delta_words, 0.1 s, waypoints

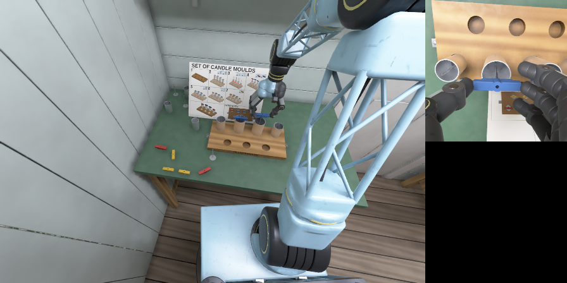R 244 597 595, -4 99 -9, -99 -3 16, 66, tips 0 -44 176, 30 38 178, 0 45 178, -30 38 178. Base. Camera 745, 0 82 58, 100 0 0

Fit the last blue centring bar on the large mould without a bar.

R left 1 down 17 away 1 tipaway 0 close 15t500504499i500500500m500493499r500500500 B500500500
